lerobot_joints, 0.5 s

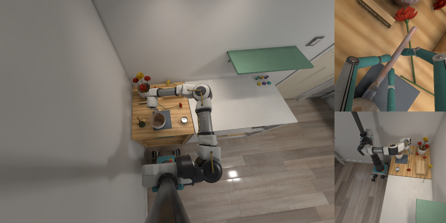R joints 106 9 -119 89 -99 55 -16, 586 93 872, 37 8 -92, 19 -98 0, 30, tips 0 -3 198, 26 16 200, -25 17 201. Torso joints 350. Base. Camera 72 -8 1853, 42 -3 -91, -8 -100 0
{"j1.pos": 105.9, "j2.pos": 8.9, "j3.pos": -119.1, "j4.pos": 88.7, "j5.pos": -98.6, "j6.pos": 55.5, "j7.pos": -16.1, "grip.pos": 17, "thumb_x.pos": 0.0, "thumb_y.pos": -3.4, "thumb_z.pos": 198.5, "index_x.pos": 25.8, "index_y.pos": 16.0, "index_z.pos": 199.6, "middle_x.pos": -25.2, "middle_y.pos": 17.5, "middle_z.pos": 201.0, "t1.pos": 349.9, "forward.pos": 0.0, "left.pos": 0.0, "turn_left.pos": 0.0}

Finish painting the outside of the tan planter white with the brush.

{"j1.pos": 108.7, "j2.pos": 11.8, "j3.pos": -123.0, "j4.pos": 92.2, "j5.pos": -98.0, "j6.pos": 63.3, "j7.pos": 11.7, "grip.pos": 19, "thumb_x.pos": 0.0, "thumb_y.pos": 15.6, "thumb_z.pos": 190.4, "index_x.pos": 25.0, "index_y.pos": 0.9, "index_z.pos": 197.6, "middle_x.pos": -27.1, "middle_y.pos": 5.5, "middle_z.pos": 200.0, "t1.pos": 346.4, "forward.pos": 0.1, "left.pos": -0.1, "turn_left.pos": 0.0}
